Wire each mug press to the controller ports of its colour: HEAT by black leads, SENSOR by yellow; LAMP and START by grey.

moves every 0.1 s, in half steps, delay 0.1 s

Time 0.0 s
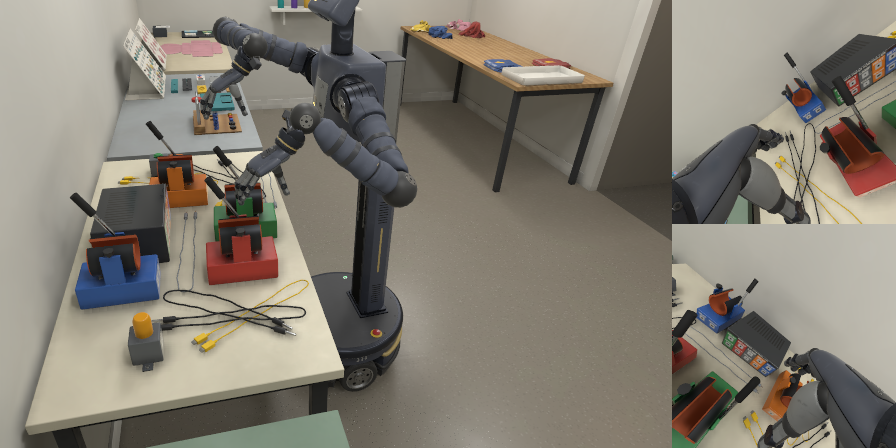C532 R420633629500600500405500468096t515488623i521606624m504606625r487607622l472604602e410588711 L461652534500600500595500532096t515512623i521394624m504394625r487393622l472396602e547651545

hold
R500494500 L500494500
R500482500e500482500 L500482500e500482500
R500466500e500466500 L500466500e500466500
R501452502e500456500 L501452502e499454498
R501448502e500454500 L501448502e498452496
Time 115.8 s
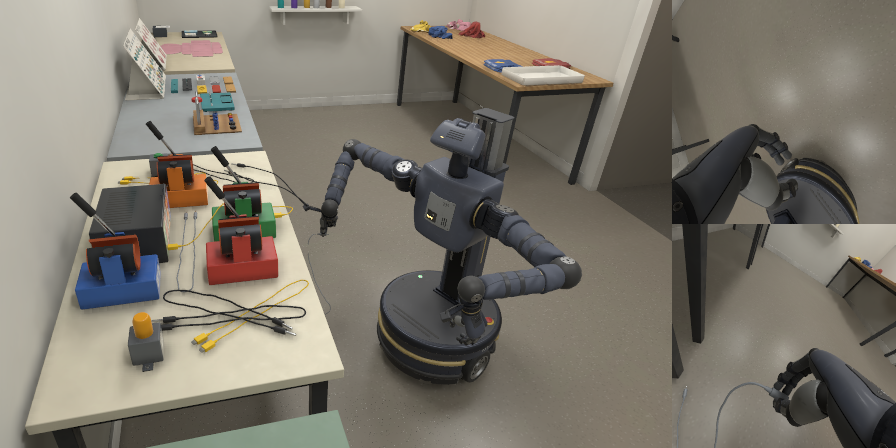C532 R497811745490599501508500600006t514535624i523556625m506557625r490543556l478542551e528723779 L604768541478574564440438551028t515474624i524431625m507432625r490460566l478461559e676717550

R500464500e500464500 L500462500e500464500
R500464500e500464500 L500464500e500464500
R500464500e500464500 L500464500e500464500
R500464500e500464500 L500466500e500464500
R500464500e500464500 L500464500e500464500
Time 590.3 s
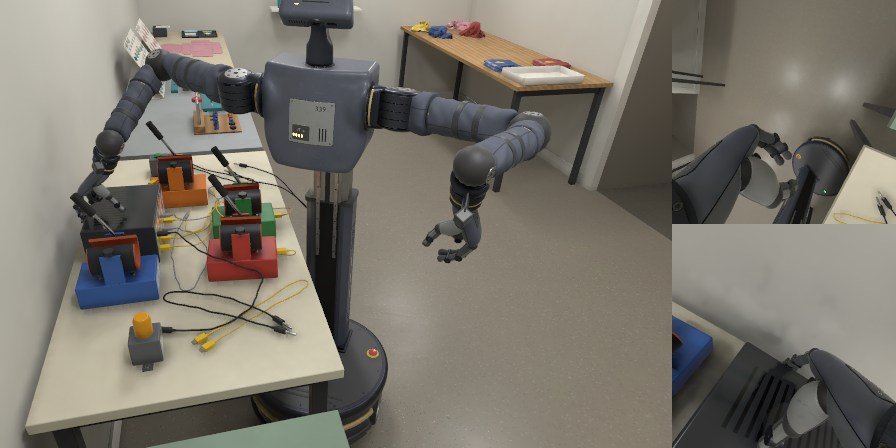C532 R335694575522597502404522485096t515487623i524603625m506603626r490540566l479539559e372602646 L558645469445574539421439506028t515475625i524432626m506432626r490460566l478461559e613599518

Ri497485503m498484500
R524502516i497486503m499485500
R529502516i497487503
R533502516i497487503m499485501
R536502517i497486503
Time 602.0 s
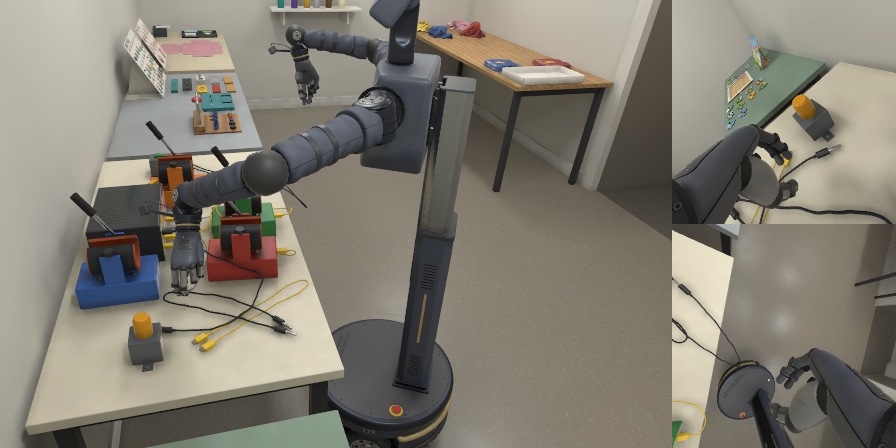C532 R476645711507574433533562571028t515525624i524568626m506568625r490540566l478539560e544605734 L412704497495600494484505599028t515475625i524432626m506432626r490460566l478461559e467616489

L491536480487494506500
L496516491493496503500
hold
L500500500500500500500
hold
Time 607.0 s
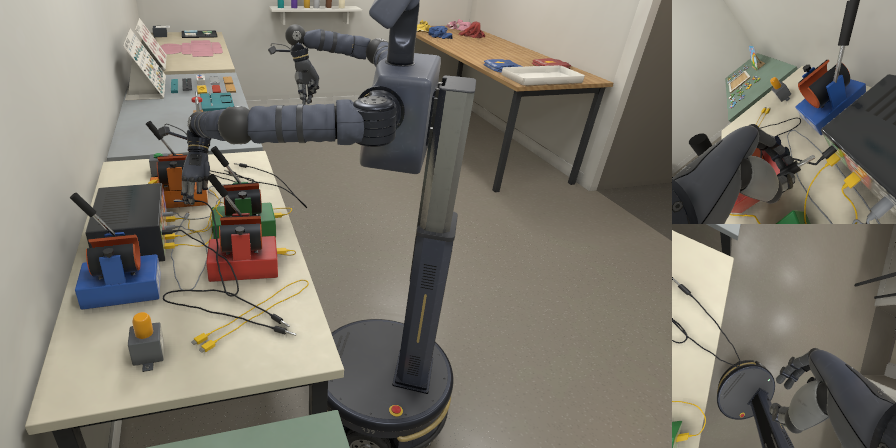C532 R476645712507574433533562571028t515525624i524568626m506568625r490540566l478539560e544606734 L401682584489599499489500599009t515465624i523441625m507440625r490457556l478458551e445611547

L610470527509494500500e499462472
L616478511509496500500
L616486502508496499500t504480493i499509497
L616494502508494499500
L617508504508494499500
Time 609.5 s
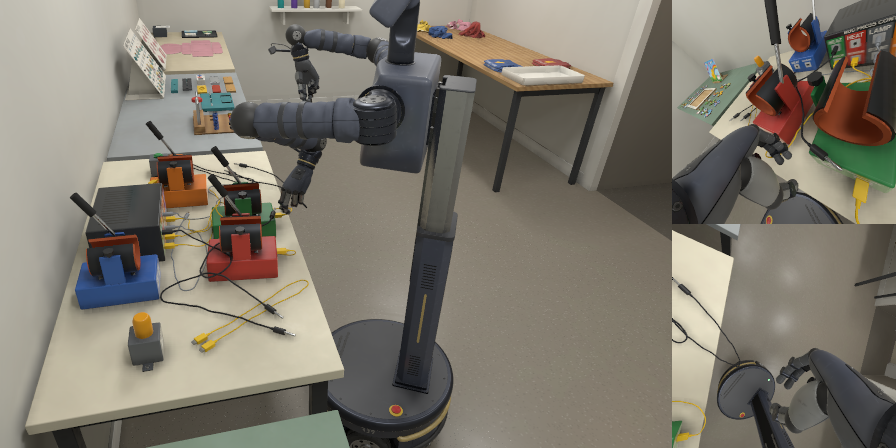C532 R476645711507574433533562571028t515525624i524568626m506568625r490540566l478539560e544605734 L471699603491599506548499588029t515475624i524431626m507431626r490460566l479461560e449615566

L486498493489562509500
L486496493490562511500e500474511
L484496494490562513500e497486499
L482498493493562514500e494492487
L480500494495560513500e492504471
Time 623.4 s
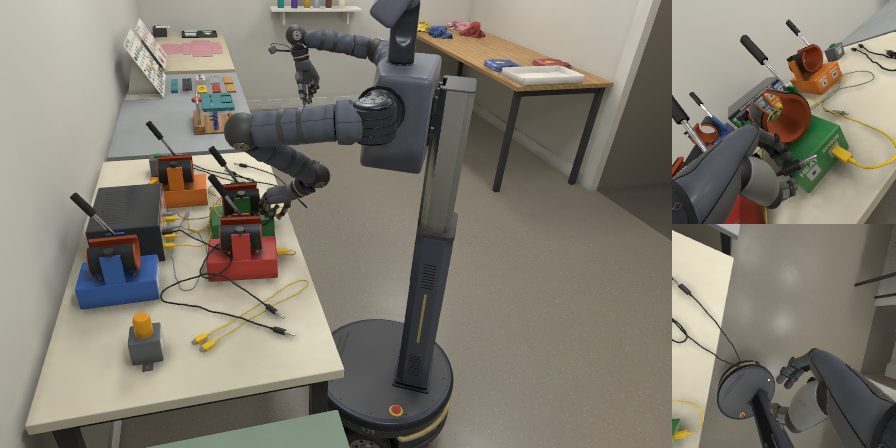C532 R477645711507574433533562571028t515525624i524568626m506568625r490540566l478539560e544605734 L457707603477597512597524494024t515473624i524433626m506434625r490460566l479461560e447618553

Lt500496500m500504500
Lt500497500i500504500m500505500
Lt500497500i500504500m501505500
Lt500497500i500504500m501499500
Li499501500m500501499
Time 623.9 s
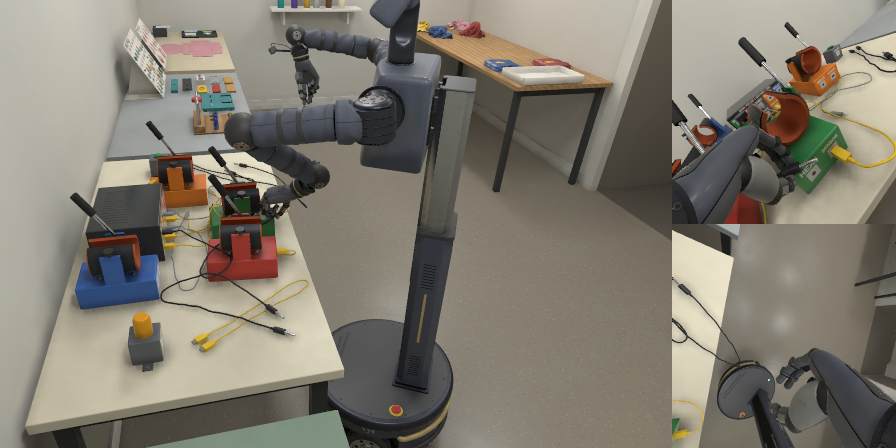C532 R476645711507574433533562571028t515525624i524568626m506568625r490540566l478539560e544605734 L457707604477596513597524493013t515469624i524442625m506440626r490460566l479461560e447618554

L499502503t501489496i499504498m500505497r500500498l500500498
Lt502481494i498508497m500509496r500500497
Lt502479492i498510496m500511495l501500497
Lt502479492i498511496m499511495r500500497
Lm499511495r500500497l501499497
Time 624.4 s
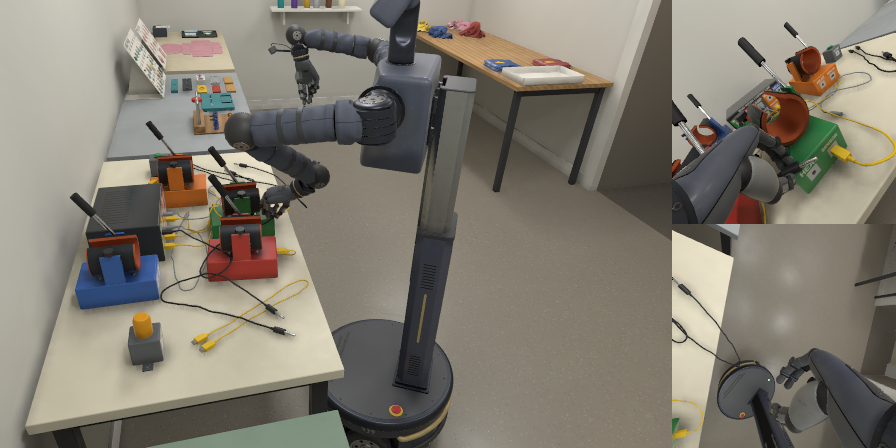C532 R476645711507574433533562571028t515525624i524568626m506568625r490540566l478539560e544605734 L457707604477597512597524492010t515466624i524442625m507440625r491460564l479461557e447618554

hold
Lt502482494i498510497m500510496r499500497l500500498
Lt502480492i498511496m500511495r499500497l500500498
Ll500500498
Lt502479492r500499497l500499498
L500502500500502500500
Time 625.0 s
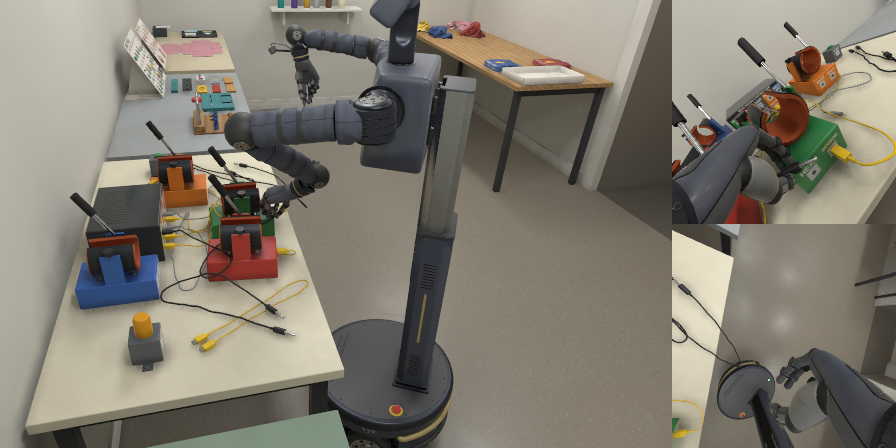C532 R476645711507574433533562571028t515525624i524568626m506568625r490540566l478539560e544605734 L457707604477597512597524492010t515466624i524443625m506440625r490460559l479460553e447618554

hold
Lr500499499l500499499
hold
L500496500
L506480493499498498500r500498499e498494486
L510462487499496498500t502483494i498509497m499510496e495492469
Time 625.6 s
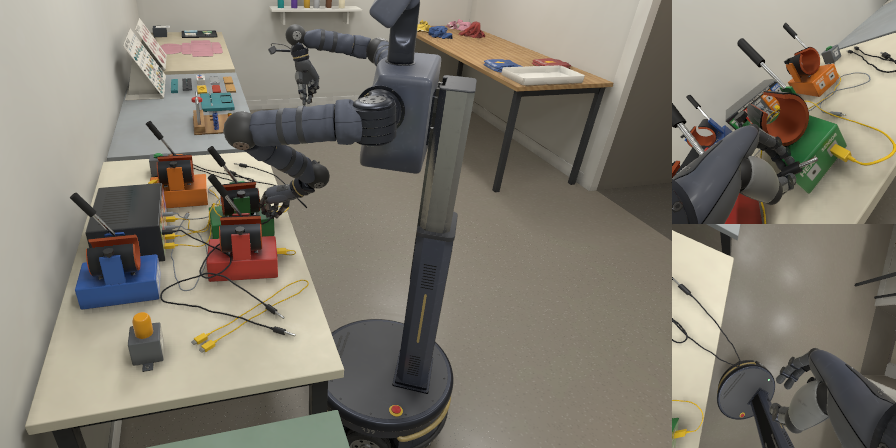C532 R476645711507574433533562571028t515525624i524568626m506568625r490540566l478539560e544605734 L457706604477597512597524492010t515466624i524443625m507440625r490459556l478459551e447617554

L506452478499496498500t501486496i498507498m499508497e494478466
L499448472499496498500e493464464
L489448474499496498500i498507497
L481450476499496498500
L475450478501494497500
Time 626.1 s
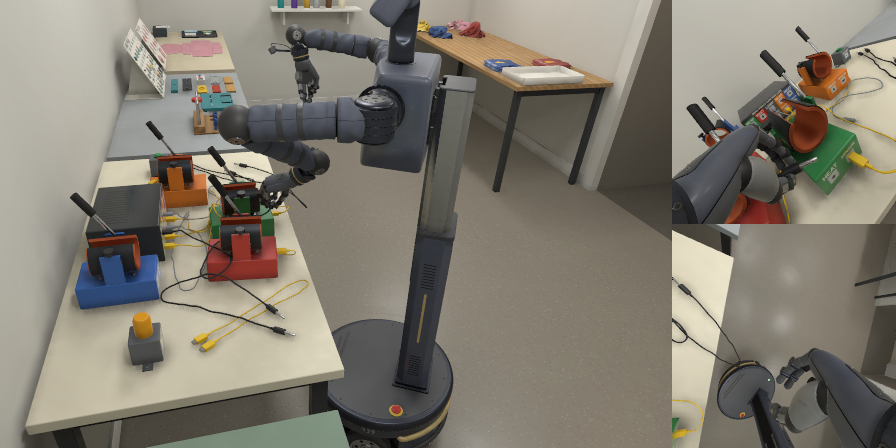C532 R476645711507574433533562571028t515525624i524568626m506568625r490540566l478539560e544605734 L457693598479597511597522495011t515467624i524443625m506441625r490457556l478458551e445610545

L471452482
L466454486499496498500
L460456489499496498500
L456460493499494498500
L451466497
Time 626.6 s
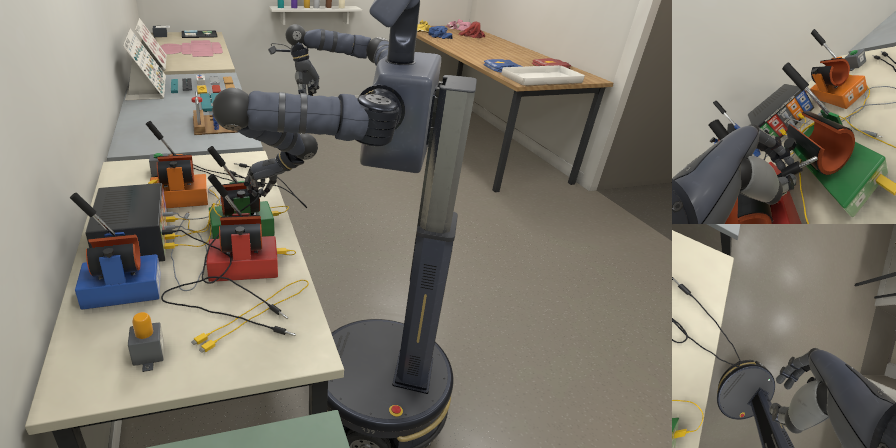C532 R476645711507574433533562571028t515525624i524568626m506568625r490540566l478539560e544605734 L448681594480598510598520500011t515467624i524443625m506441625r490457556l478458551e446597533

L448472501499496498500
L444478501501496497500
L442484501502494499500
L442488501500494500500
L440492502499496498500
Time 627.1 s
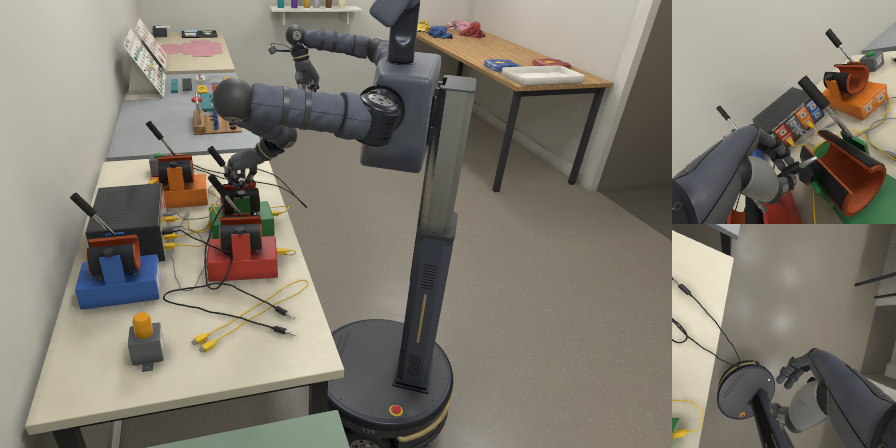C532 R476645711507574433533562571028t515525624i524568626m506568625r490540566l478539560e544605734 L433675594481598509598518504011t515467624i524442625m506441625r490457556l478458551e448589526

L440496502499496498500
L441500499501496497500
L442500497502496499500
L440500493500496500500
L441502491499496498500
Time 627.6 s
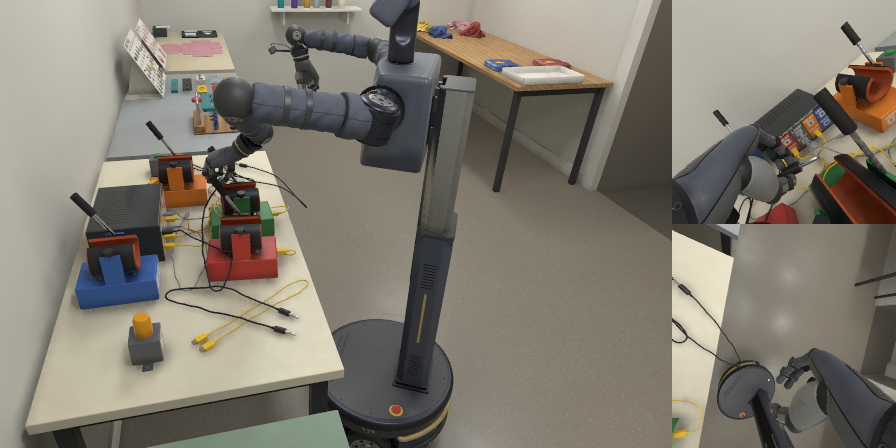C532 R476645711507574433533562571028t515525624i524568626m506568625r490540566l478539560e544605734 L417674594483598509598516508011t515467624i524442625m506441625r490457556l478458551e449588523

L442502488501494497500e501516487
L442502486e501524482
L443504483500496500500
L445502483500496500500
L452502486499496498500
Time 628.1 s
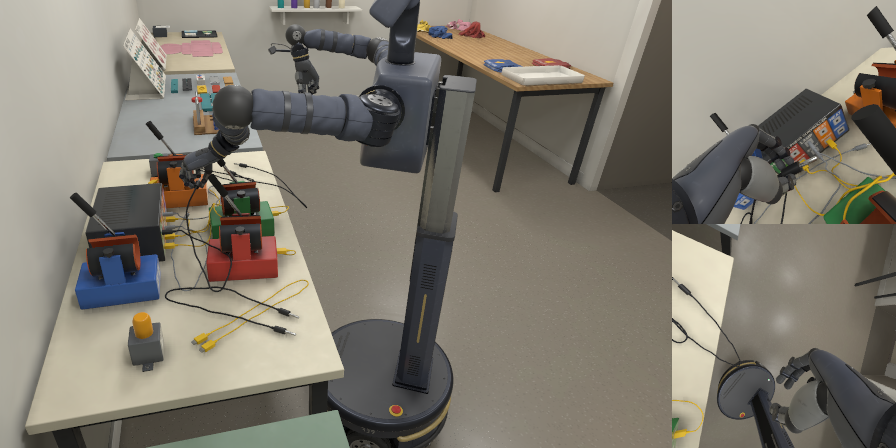C532 R476645711507574433533562571028t515525624i524568626m506568625r490540566l478539560e544605734 L400675590484598508598514512011t515467624i524442625m506441625r490457556l478458551e449592521

L463500490
L479500496500498500500
hold
hold
hold
hold
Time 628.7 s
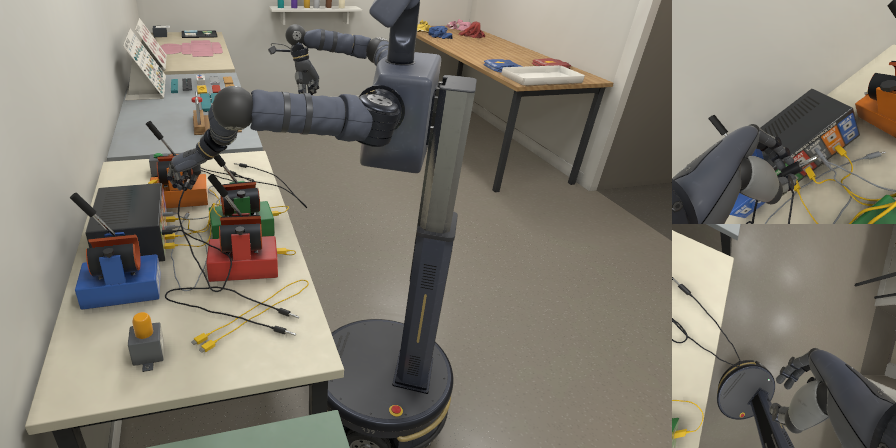C532 R476645711507574433533562571028t515525624i524568626m506568625r490540566l478539560e544605734 L394675589485599508598514514011t515467624i524442625m506441625r490457556l478458551e449592521

L499500498502480499500
L498500496503460497500
L497500499502448495500
L497500499502444495500
L497500497502442495500t501483494
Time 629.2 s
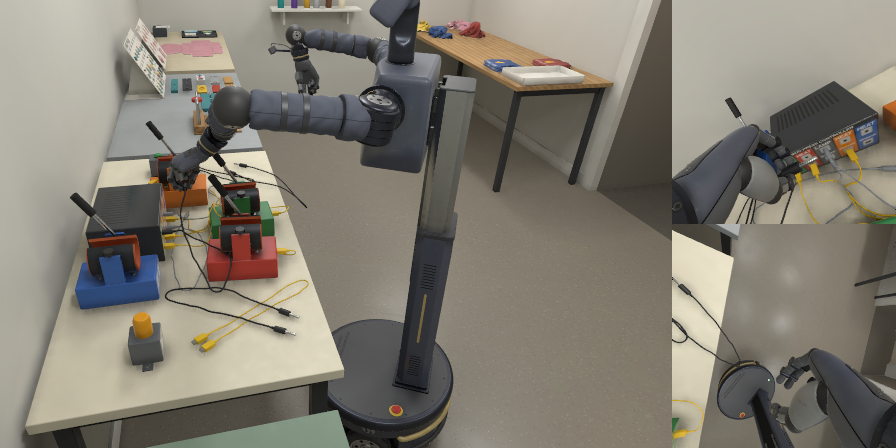C532 R476645711507574433533562571028t515525624i524568626m506568625r490540566l478539560e544605734 L394675588486599505590511543011t515467624i524442625m506441625r490457556l478458551e447593527

L498502494502442495500t501484495i499506498m500507497
L498502494502442495500
L498500496505442496500
L498500496506442498500
L497500497504442498500t501483494i498508497m499509496
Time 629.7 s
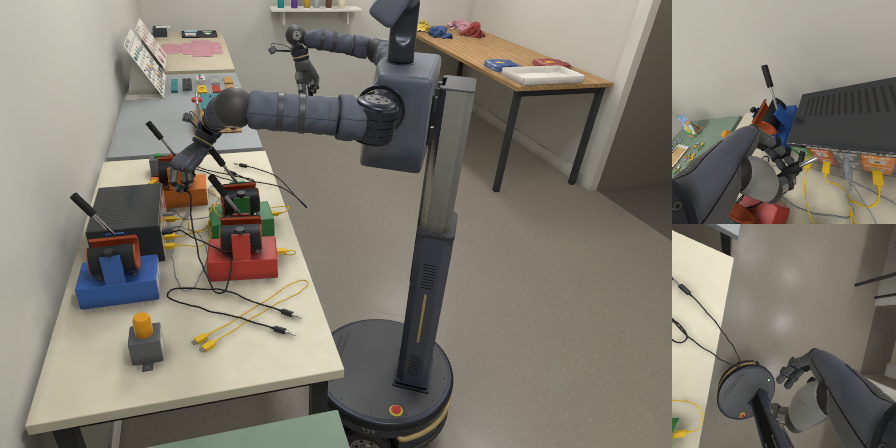C532 R476645711507574433533562571028t515525624i524568626m506568625r490540566l478539560e544605734 L394676587488599502555505584011t515467624i524442625m506440625r490457556l478458551e445598539

L496502495504442498500t500485495i499507498m499508497
L496500495506442498500t501484494
L498500494506442499500t501482493i498508497m500509496
L498500494506442499500t501485495i498507497m500508496
L498502494506442499500t501484495i498508497m500509496
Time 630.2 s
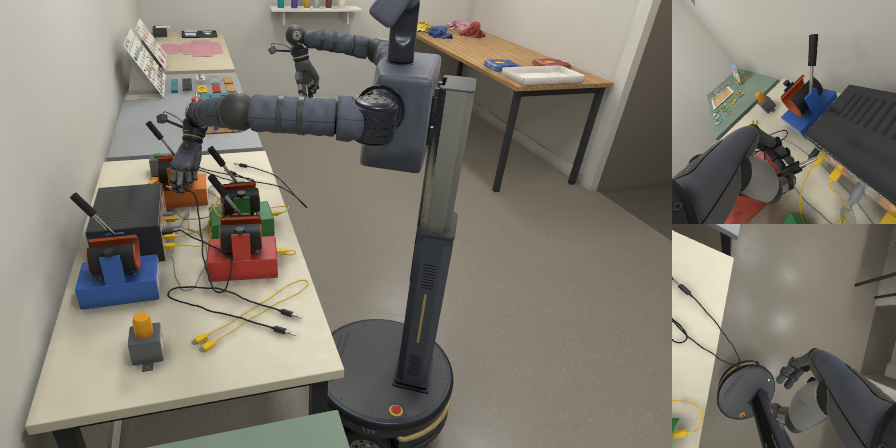C532 R476645711507574433533562571028t515525624i524568626m506568625r490540566l478539560e544605734 L393676586489599501503500600010t515466624i524442625m506440626r490457556l478458551e445604550

L498500494504442500500t501486495i499507497m499508496
L498500496505442502500t501484495m499509496
L498502496505444502500t501485495i499507498m499508496
L498500496503452503500
L498500496503462503500
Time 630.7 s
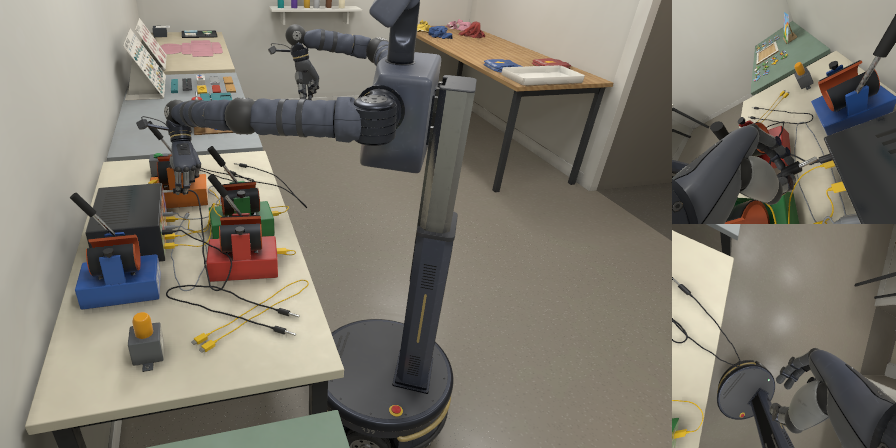C532 R476645711507574433533562571028t515525624i524568626m506568625r490540566l478539560e544605734 L392676584488599500451495587010t515467624i524442625m506440626r490457556l478458551e447610560

L499500498503478501500
hold
hold
hold
hold
L497480503501514506500
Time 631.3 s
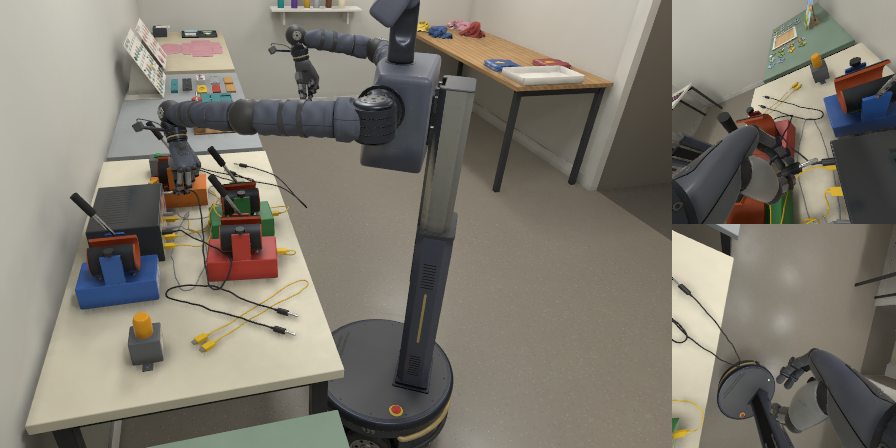C532 R476645711507574433533562571028t515525624i524568626m506568625r490540566l478539560e544605734 L392676584488599499440493580010t515467624i524442625m505440626r490457556l478458551e448612564

L496460506501530513500
L494444507503542516500t502484495m500509496
L492438508505550517500t502482494i498508497m500510496
L491432508507552517500t503480493i498509496m500511495
L491432510509554516500t503479492i498510496m500512495e502438438
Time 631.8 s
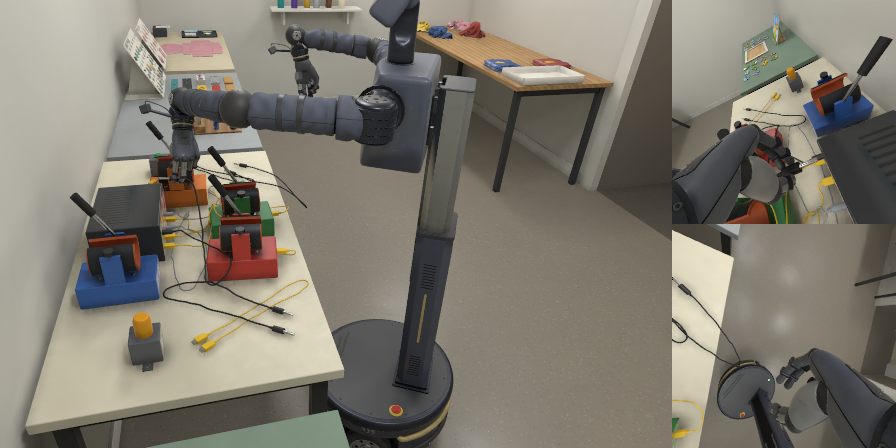C532 R476645711507574433533562571028t515525624i524568626m506568625r490540566l478539560e544605734 L390666586477597506467486593010t515466624i524442625m506440626r490457556l478458551e445601550

L492434512511554515500
L493434509511552515500
L494432511512550512500
L494430511511546510500
L495430513508538509500t502483494i498508497m499510495
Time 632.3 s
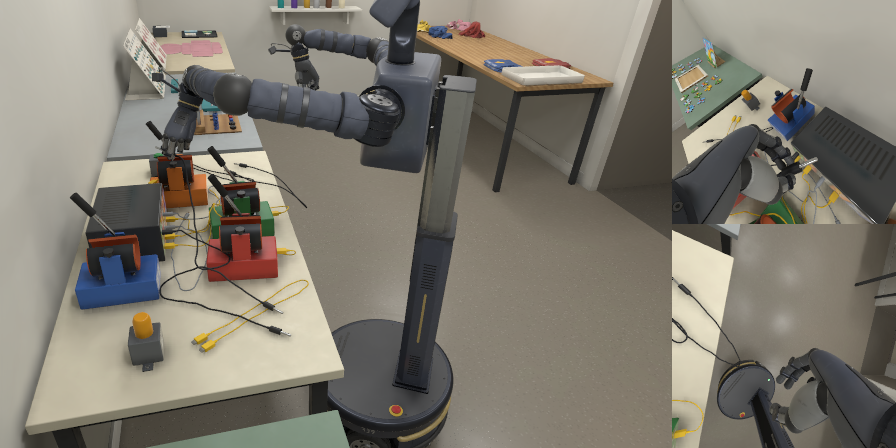C532 R476645711507574433533562571028t515525624i524568626m506568625r490540566l478539560e544605734 L388647590472592528517476596010t515466624i524443625m506440626r490457556l478458551e447588534

L494430516504532509500t502486495i498506498m499509496
L495428518504532509500
L497428519504532509500m500508496
L499430518506530508500
L498430516506530508500
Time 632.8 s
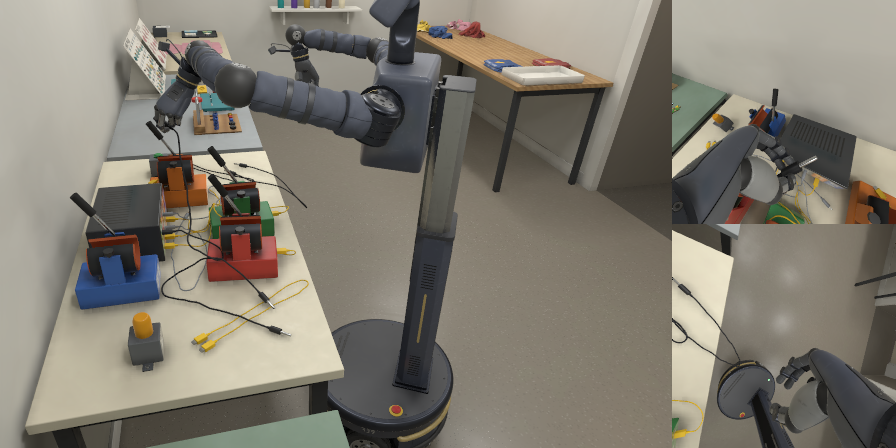C532 R476645711507574433533562571028t515525624i524568626m506568625r490540566l478539560e544605734 L386626595477587543552474582010t515467624i524442625m506440625r490457556l478458551e451579525

L498430516505530507500
L498432516505530507500
L499444513507524506500
L500460509504516505500t501484495i499508497
L500478504503510501500t501482494i499509497m499509496
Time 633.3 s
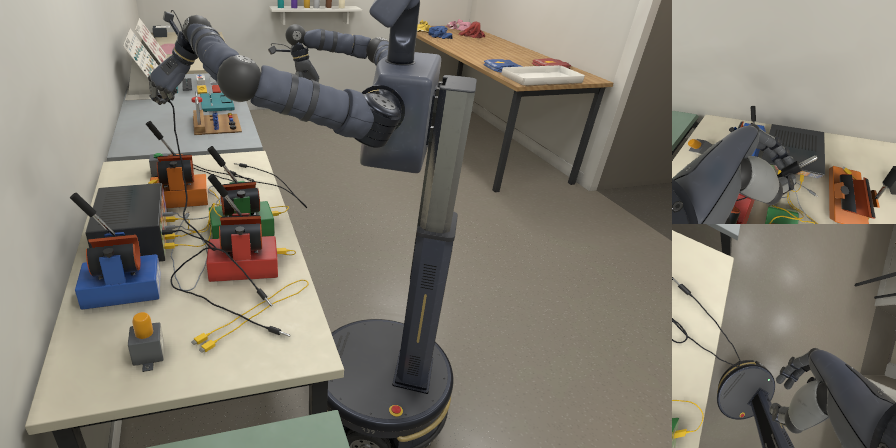C532 R476645711507574433533562571028t515525624i524568626m506568625r490540566l478539560e544605734 L386610599483584552571474566011t516467624i524442625m506441625r490457556l478458551e453576522

Lt501480493i498510496m499510495
L500500500500500500500t501485496i498507498m499508497
hold
hold
Lt501486495
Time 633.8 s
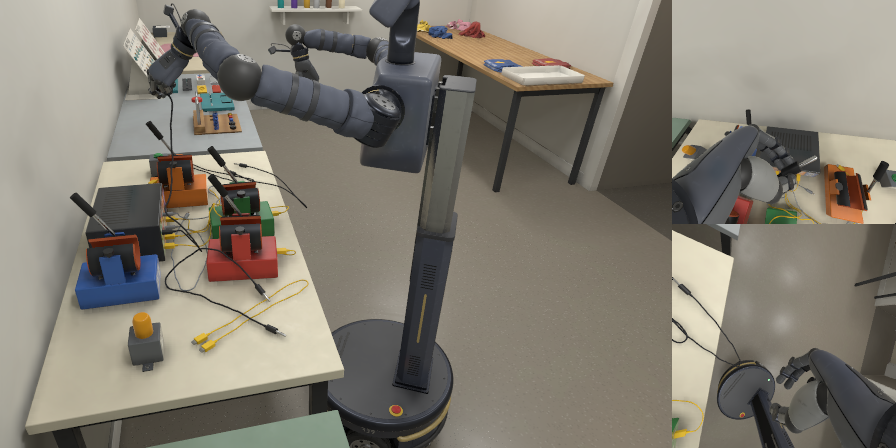C532 R476645711507574433533562571028t515525624i524568626m506568625r490540566l478539560e544605734 L386607600485583553574474562010t515467624i524442626m505440625r490457556l478458551e453575522

hold
hold
hold
hold
L520508500501496497500
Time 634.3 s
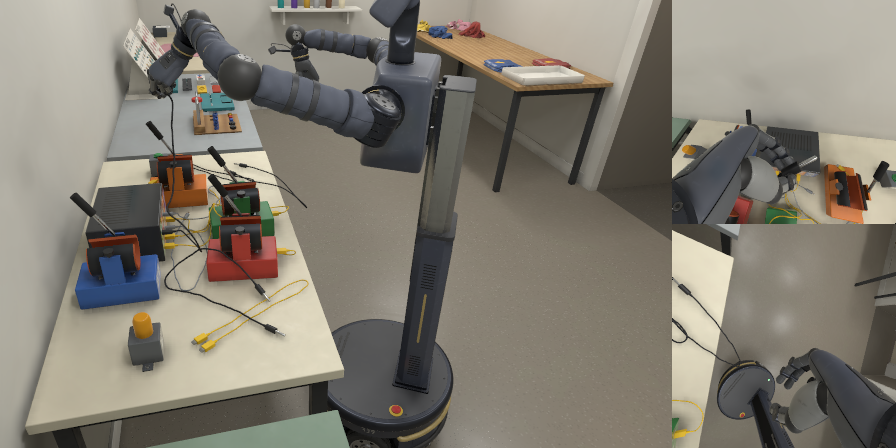C532 R476645711507574433533562571028t515525624i524568626m506568625r490540566l478539560e544605734 L386607600485583553574474562010t515467624i523442626m505441626r490457556l478458551e453575522

L543516499499494494500
L564522496500492491500
L579528496502488488500
L585530496503486486500t500484495i499508497e509494481
L584532498503488486500t501482494i499509497m500509496
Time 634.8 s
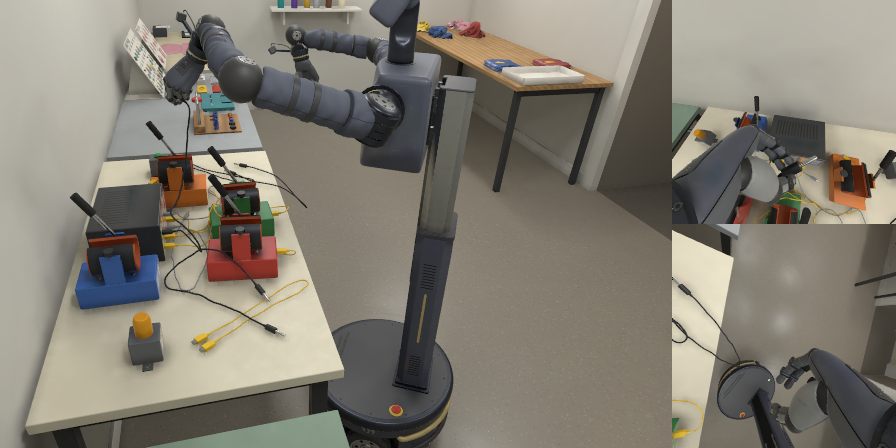C532 R476645711507574433533562571028t515525624i524568626m506568625r490540566l478539560e544605734 L399612600486584553568469567010t515467624i523442626m505441626r490457556l478458551e454576518

L584534498501488487500t501480493i498510496m500510495
L584538498503488486500t501479492m500511495
L582540499503488486500
L581542500503488486500
L581542502499486487500
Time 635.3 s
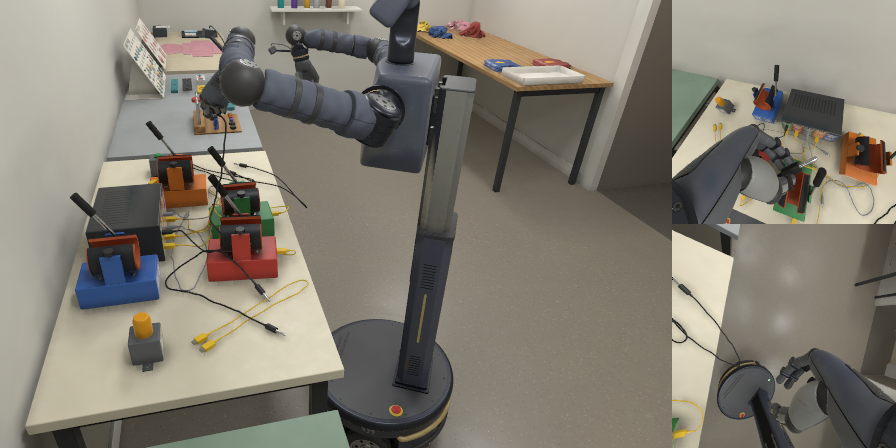C532 R476645711507574433533562571028t515525624i524568626m506568625r490540566l478539560e544605734 L422622599490584553555460573010t515466624i523442625m505441625r490457556l478458551e455576514

L580544503495484489500e495494519
L579546505493482490500
L577548506494482492500
L577552506494482492500t501483494i499509497m500509496
L575554507495482489500t501486495i499507497m500508496
